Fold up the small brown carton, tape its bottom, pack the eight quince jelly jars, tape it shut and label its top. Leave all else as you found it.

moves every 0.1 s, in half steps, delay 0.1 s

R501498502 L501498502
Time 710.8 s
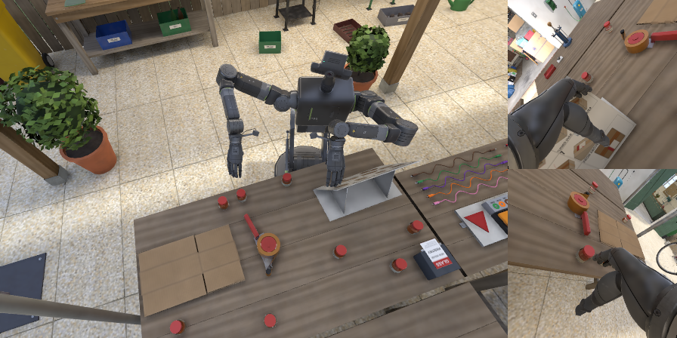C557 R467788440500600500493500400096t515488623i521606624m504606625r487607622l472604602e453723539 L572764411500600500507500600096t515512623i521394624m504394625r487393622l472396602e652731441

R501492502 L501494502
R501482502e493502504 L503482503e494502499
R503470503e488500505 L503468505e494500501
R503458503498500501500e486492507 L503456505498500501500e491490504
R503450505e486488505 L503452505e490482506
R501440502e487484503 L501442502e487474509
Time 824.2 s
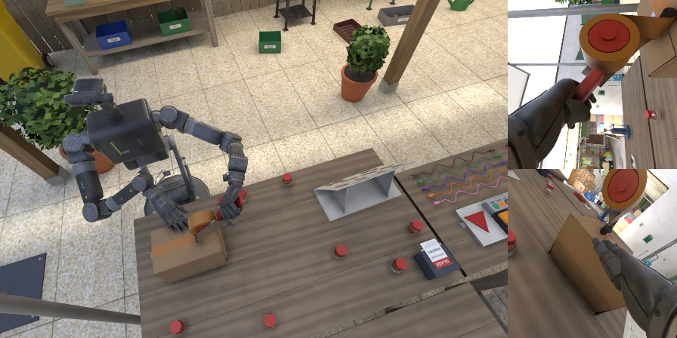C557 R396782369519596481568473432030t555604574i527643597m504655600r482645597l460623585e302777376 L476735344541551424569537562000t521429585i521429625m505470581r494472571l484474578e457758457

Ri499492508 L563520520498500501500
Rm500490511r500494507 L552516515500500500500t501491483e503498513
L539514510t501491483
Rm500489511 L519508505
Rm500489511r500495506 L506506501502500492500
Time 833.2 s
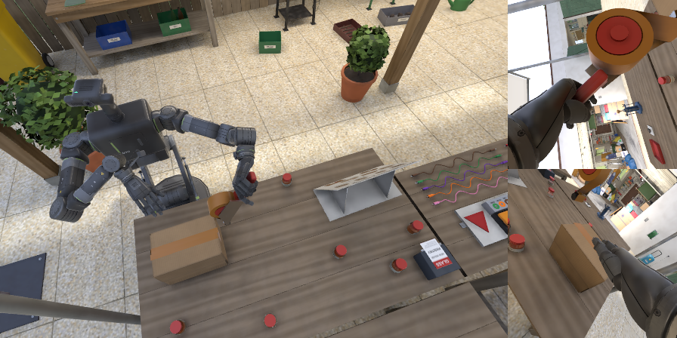C557 R377753377512599488570483431029t555604574i527643597m504653602r483645597l460623585e291744364 L491702351558543431570517570000t521431583i521432625m505471580r493469570l483474576e457735450

L495494503
hold
R495492503 L495488503
R495480503e507496506 L495476505e493482494
R495462503e509488513 L494458507e490468491
R497448503498500500500e510478517 L494444507e484454488
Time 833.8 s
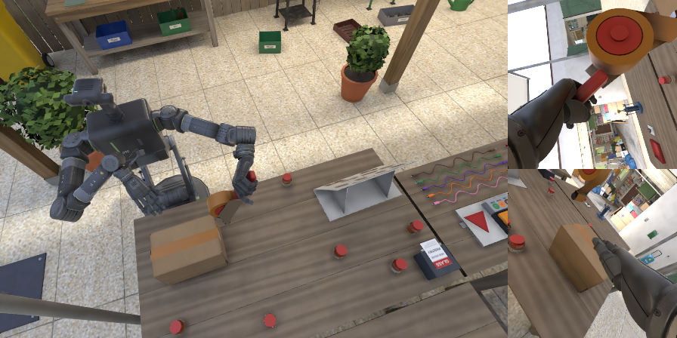C557 R377750377512599488570483430029t555604574i527643597m504653602r483645597l460623585e292743365 L491698351558543431570517569000t521431583i521432625m505471580r493469570l483474576e456732449

R497440503e510468517 L495438505e483444486
R498442501e509464515 L496440501e484442488
R496454499e503468511 L496450499e487450493
R496462499e502472511 L496460499e491460496
R498460501e503470511 L496458501e491458496
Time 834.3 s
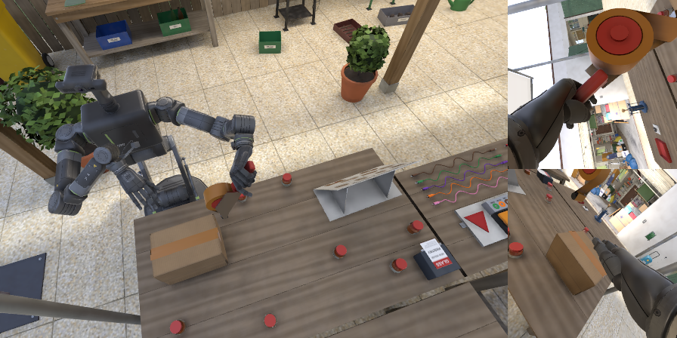C557 R377737377512598487570482431029t555604574i527643597m504653602r483645597l460623585e293735368 L490685351558543431570517569000t521431583i521432625m505471580r493469570l483474576e452720447

R497456503e503468511 L497454503e491456496
R497456503e503466511 L495454503e491454496
R498454501e504466509 L496452501e491452494
R498458500e504470509 L496456501e491456494
R496456499e506470510 L496454499e491454494
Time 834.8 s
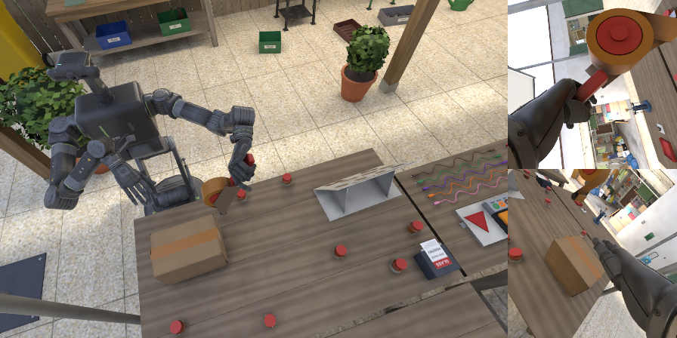C557 R377727377512598487570482431029t555604574i527643597m504653602r483645597l460623585e294727370 L491675351558543431570517570000t521431583i521432625m505471580r493469570l483474576e450709446

R496460501e506474510 L496456501e493458494
R496468501e506480510 L496464501e495464497
R498484501502500500500e506494508 Le497484495
Re507504506
hold
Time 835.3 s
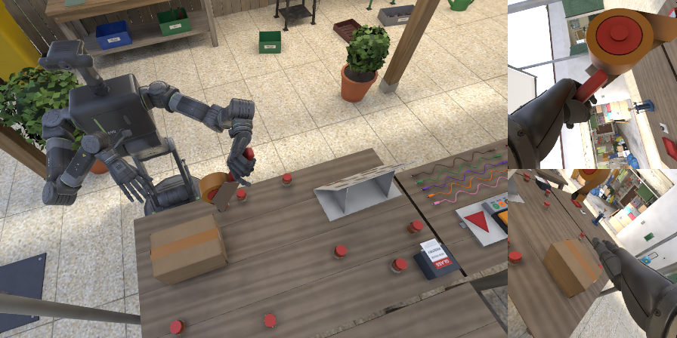C557 R377721377512599488570483430029t555604574i527643597m504653602r483645597l460623585e295723372 L491670351558543431570517569000t521431583i521432625m505471580r493469570l483474576e450703445

hold
R495496503
L495492503
L494500507501496506500
L491518518499488514500
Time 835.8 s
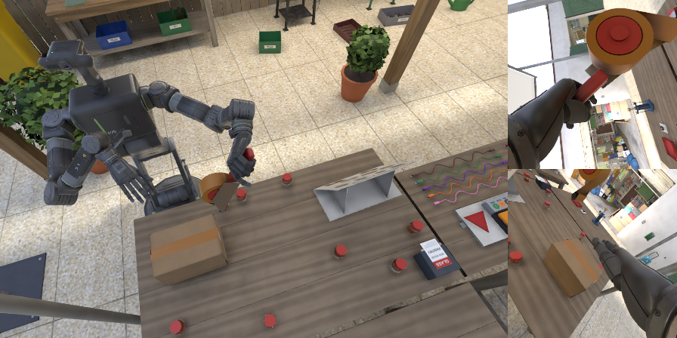C557 R377721377512599488570483430029t555604574i527643597m504653602r483645597l460623585e295724372 L491670351558543431569517570000t521431583i521432625m505471580r493469570l483474576e450703445

L488540532498480524500
L482560547496470534500
L480574557494462540500
L478584563493458546500
L478588565494456548500
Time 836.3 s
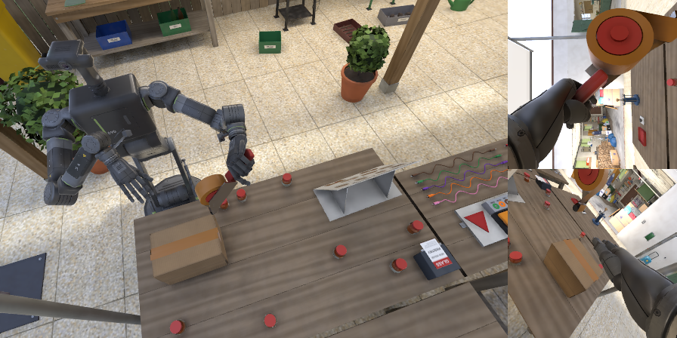C557 R377721377512599488570483430029t555604574i527643597m504653602r483645597l460623585e296724372 L488686362562556445542535584000t521431583i521432625m505471580r493469570l483474576e454722458

L478590565494456550500e498578557
L478590565494456550500e492574551
L480590563494454550500e487570546
L482590566494454550500e481566543
L482590566494454550500
